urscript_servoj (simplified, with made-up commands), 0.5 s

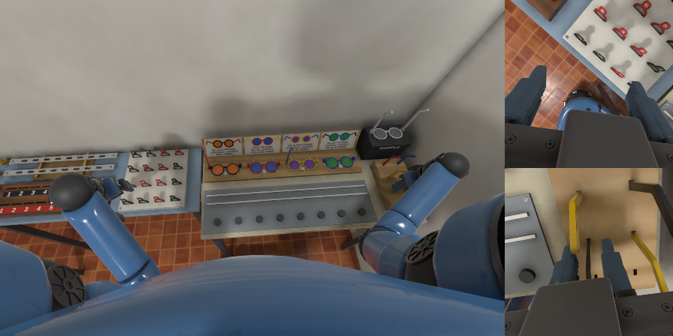R joints 52 16 86 6 -97 -51, 392 -570 83, 14 1 -99, 1 -100 0, 30. L joints 33 -8 137 0 -106 -1, 369 399 212, 32 20 -93, 53 -85 0, 94. Torso joints 755. Base. Camera 94 -4 856, 47 -3 -88, -6 -100 0
right: servoj([0.8995, 0.2790, 1.5008, 0.1107, -1.6978, -0.8912])
right: rq_move(175)
left: servoj([0.5676, -0.1387, 2.3840, 0.0033, -1.8566, -0.0088])
left: rq_move(0)
set_torso([0.755])
set_base([0.000, 0.000, 0.0000])

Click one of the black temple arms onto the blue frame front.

right: servoj([0.8983, 0.2768, 1.5035, 0.1108, -1.6983, -0.8901])
right: rq_move(255)
set_base([0.000, 0.000, 0.0002])
